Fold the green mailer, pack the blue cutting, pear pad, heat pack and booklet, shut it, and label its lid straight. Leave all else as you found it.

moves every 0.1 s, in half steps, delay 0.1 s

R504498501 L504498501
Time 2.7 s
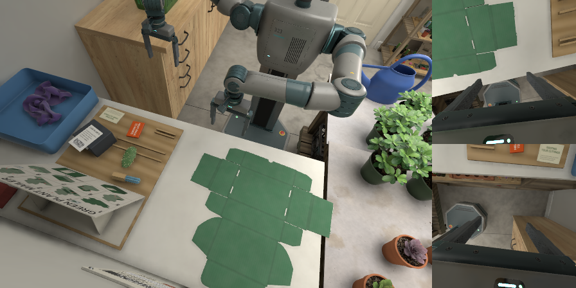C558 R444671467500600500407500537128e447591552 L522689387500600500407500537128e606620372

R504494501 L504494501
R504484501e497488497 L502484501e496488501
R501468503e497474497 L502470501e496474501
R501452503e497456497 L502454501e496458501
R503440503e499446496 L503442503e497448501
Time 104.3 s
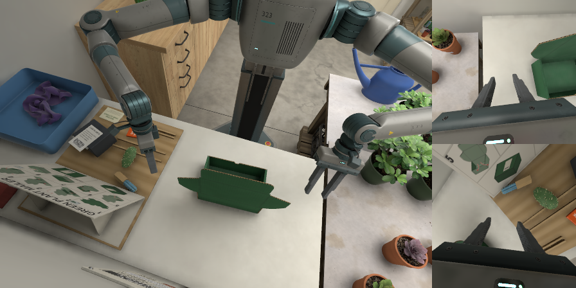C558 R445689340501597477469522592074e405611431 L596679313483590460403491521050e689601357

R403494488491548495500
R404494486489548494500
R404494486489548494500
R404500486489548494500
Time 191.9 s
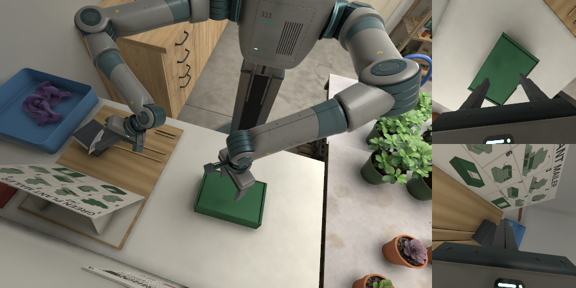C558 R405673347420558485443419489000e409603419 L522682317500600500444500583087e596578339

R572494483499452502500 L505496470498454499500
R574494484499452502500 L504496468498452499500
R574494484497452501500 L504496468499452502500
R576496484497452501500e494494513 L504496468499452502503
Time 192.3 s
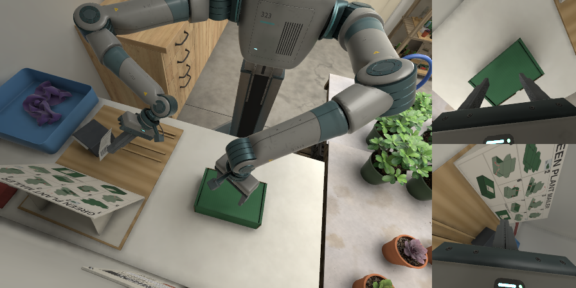C558 R417673343427557463449418474000e407602422 L523681311500600500423500564087e595579340

R576496484499452502500 L503498470500452500500
R576494484499450502500 L503498470500452500500
R576496486497450501500 L503498470500454500500
R576496486496452501500 L505496470498456499500e482510505
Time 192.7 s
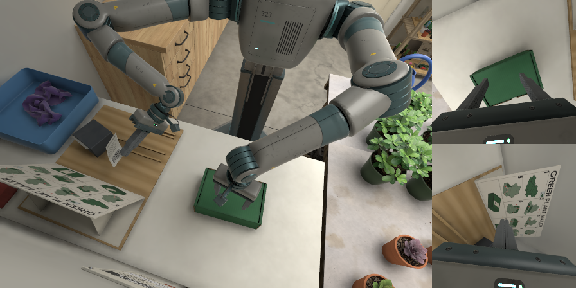C558 R430672340440556443459417461000e406602425 L523681305500600501408500540090e594580340

R578498487494452500500 L504496480498468499500e482506505
R578498487493452502500
R577498489491452501500e490500524
R576500491491452503500 L502498501
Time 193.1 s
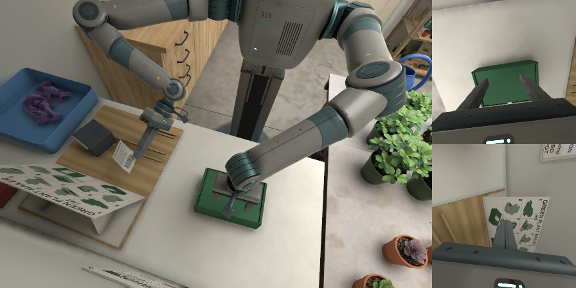C558 R442672337458554427472416454000e405603429 L523681302500600500403500523090e592580340

R574498490489452503500
R574500492489452503500
R574500492489452501500
R576500492489452501500
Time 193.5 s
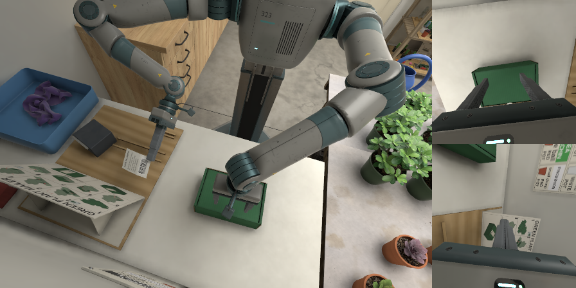C558 R454673335479548415486412454000e403604433 L523681302500600500403500523090e592580340

R575500494489450501500
R577500495487450502500e493506521
R575502496487452500500
R575502494487452500500
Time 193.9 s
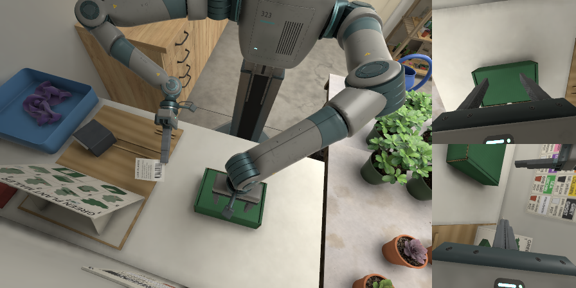C558 R467673334503542409500409458000e402605437 L523681302500600500403500523090e592580340

R575504494486452498500
R577504495487452496500
R576506497487452494500
R576506499487454494500e505536497
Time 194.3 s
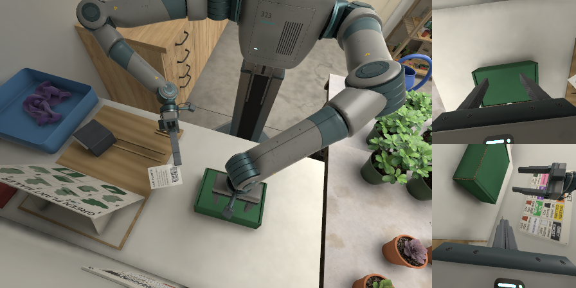C558 R479674332529535411509406466000e402609438 L523681302500600500403500523090e592580340

R572508498486454491500e508546496
R570508499486456491500e508558501
R559508500490462493500e511566506
R547508502493470496500e511560506
